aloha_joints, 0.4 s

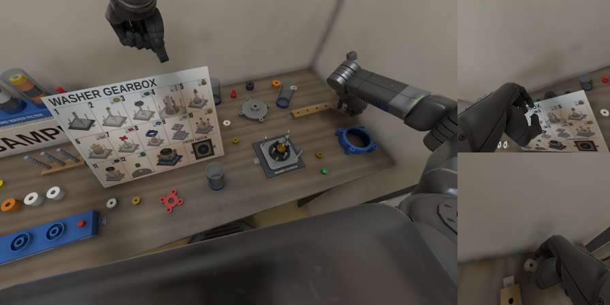R joints 64 64 -77 78 42 -91 145, 470 -593 43, 30 -17 -94, -50 -86 0, 12, tips 15 28 125, 15 66 126, 7 44 66, -10 41 59, -21 41 53. L joints 122 22 -95 103 83 -98 103, 458 56 343, 0 -1 -100, -91 -42 0, 6, tips 17 -32 106, 18 -62 108, 6 -44 75, -10 -40 66, -22 -39 59. Torso joints 313. Base. Head -12 59. Camera 71 -17 567, 48 -11 -87, -21 -98 0
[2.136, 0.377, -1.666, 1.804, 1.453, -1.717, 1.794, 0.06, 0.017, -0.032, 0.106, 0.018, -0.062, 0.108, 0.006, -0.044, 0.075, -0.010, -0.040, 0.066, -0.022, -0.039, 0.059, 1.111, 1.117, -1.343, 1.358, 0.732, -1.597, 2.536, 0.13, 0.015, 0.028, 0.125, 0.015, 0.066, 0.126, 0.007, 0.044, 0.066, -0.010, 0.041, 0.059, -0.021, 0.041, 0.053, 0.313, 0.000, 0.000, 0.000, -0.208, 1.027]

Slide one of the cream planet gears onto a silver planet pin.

[2.135, 0.377, -1.667, 1.804, 1.452, -1.716, 1.795, 0.06, 0.017, -0.032, 0.107, 0.018, -0.062, 0.108, 0.006, -0.043, 0.074, -0.010, -0.040, 0.066, -0.021, -0.039, 0.059, 1.170, 1.209, -1.382, 1.594, 0.697, -1.491, 2.344, 0.00, 0.016, 0.035, 0.123, 0.016, 0.059, 0.124, 0.007, 0.044, 0.066, -0.010, 0.042, 0.059, -0.021, 0.041, 0.053, 0.313, 0.000, 0.000, 0.000, -0.208, 1.027]
